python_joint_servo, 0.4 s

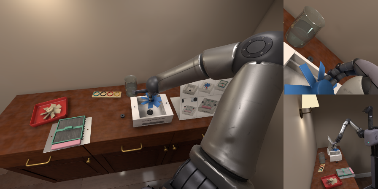R joints 162 40 -6 122 71 42 -76, 458 -332 1010, 1 0 -100, 76 -65 1, 31, tips 13 17 104, 20 59 105, 5 61 105, -8 35 47. Torso joints 811. Base. Head -33 46. Camera 118 -47 1485, 58 -38 -72, -55 -83 0
arm.servo_j([2.836, 0.703, -0.096, 2.133, 1.248, 0.733, -1.318])
arm.gripper.move(0.031)
arm.move_thumb(0.013, 0.017, 0.104)
arm.move_index(0.020, 0.059, 0.105)
arm.move_middle(0.005, 0.061, 0.105)
arm.move_ring(-0.008, 0.035, 0.047)
torso.move(0.811)
base.move(0.000, 0.000, 0.000)
head.move(-0.585, 0.798)

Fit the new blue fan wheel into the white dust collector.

arm.servo_j([2.613, 0.759, -0.041, 2.110, 0.984, 0.758, -1.090])
arm.gripper.move(0.016)
arm.move_thumb(0.015, 0.036, 0.099)
arm.move_index(0.019, 0.050, 0.103)
arm.move_middle(0.005, 0.051, 0.102)
arm.move_ring(-0.008, 0.035, 0.048)
